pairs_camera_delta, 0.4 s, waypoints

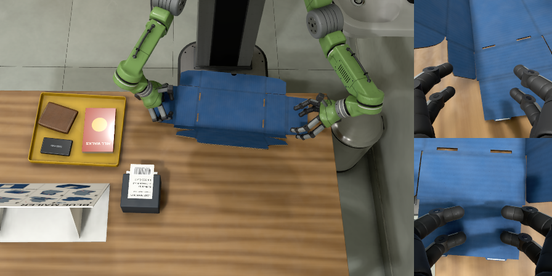R -138 -107 1747, 43 35 83, 0 92 -39, 43, tips 18 -30 135, 18 29 131, -18 30 131, -18 -31 132. L 311 -56 1682, -78 24 58, 21 -77 60, 80, tips 18 48 146, 18 -48 147, -18 -48 147, -18 48 147. Base. Camera 2399, 4 -40 -92

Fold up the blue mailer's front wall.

R: position x=+16 y=-17 z=-26 rotation rx=+0.0 ry=-2.7 rz=+3.7 grip=+1 thumb thumb_x=+0 thumb_y=-1 thumb_z=-4 index index_x=+0 index_y=+0 index_z=-1 middle middle_x=+0 middle_y=+0 middle_z=-1 ring ring_x=+0 ring_y=+0 ring_z=-2 | L: position x=-45 y=-35 z=+21 rotation rx=-26.3 ry=+34.2 rz=+16.0 grip=-1 thumb thumb_x=+0 thumb_y=+0 thumb_z=+0 index index_x=+0 index_y=+0 index_z=+0 middle middle_x=+0 middle_y=+1 middle_z=+0 ring ring_x=+0 ring_y=+0 ring_z=+0 | base forward=+0 left=+0 turn_left=+0.0
